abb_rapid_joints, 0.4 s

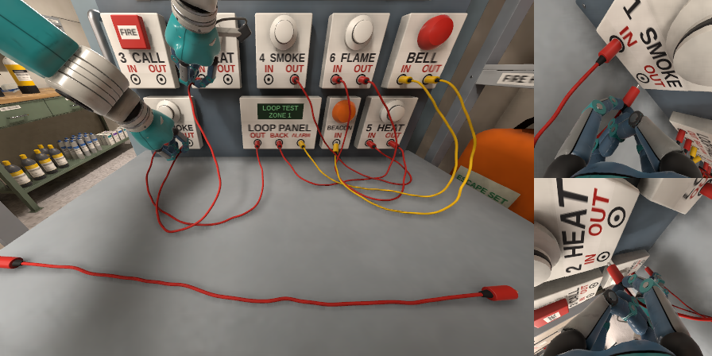R joints 115 8 -108 63 81 -35 -71, 596 154 223, 64 38 -67, -77 32 -55, 0, tips 0 24 80, 8 0 124, 0 -5 97, -8 0 124. L joints 101 47 -130 97 33 -27 -57, 596 225 63, 63 -14 -76, 77 10 62, 0, tips 0 -23 79, 8 0 123, 0 6 96, -8 0 123. Torso joints 470. Base. Head 0 32. Camera 166 0 245, 85 0 -53, 0 -100 0
T_ROB_R: MoveAbsJ [114.8,7.7,-107.7,62.7,80.5,-34.7,-71.3], vmax, fine, tool0;
T_ROB_R: g_MoveTo 0.0;
T_ROB_R: Set_thumb [0.0,23.9,79.7];
T_ROB_R: Set_index [8.2,0.0,123.8];
T_ROB_R: Set_middle [0.0,-5.0,97.2];
T_ROB_R: Set_ring [-8.2,0.0,123.7];
T_ROB_L: MoveAbsJ [101.1,47.3,-129.6,97.3,33.3,-26.6,-57.5], vmax, fine, tool0;
T_ROB_L: g_MoveTo 0.0;
T_ROB_L: Set_thumb [0.0,-23.1,79.2];
T_ROB_L: Set_index [8.1,0.0,123.2];
T_ROB_L: Set_middle [0.0,5.7,96.0];
T_ROB_L: Set_ring [-8.4,0.0,123.2];
Set_torso [470.3];
Set_base [0.0,0.0,0.0];
Set_head [0.0,31.9];

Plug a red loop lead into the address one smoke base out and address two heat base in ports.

T_ROB_R: MoveAbsJ [113.9,7.6,-106.6,60.7,83.1,-35.2,-75.1], vmax, fine, tool0;
T_ROB_R: Set_thumb [0.0,22.8,83.7];
T_ROB_R: Set_index [-2.2,0.0,118.1];
T_ROB_R: Set_middle [0.0,-11.3,86.6];
T_ROB_R: Set_ring [1.6,0.0,118.2];
T_ROB_L: MoveAbsJ [102.9,45.6,-132.2,95.1,37.6,-23.1,-59.2], vmax, fine, tool0;
T_ROB_L: Set_thumb [0.0,-22.7,83.6];
T_ROB_L: Set_index [-0.1,0.0,118.7];
T_ROB_L: Set_middle [0.0,11.6,85.8];
T_ROB_L: Set_ring [0.5,0.0,118.7];
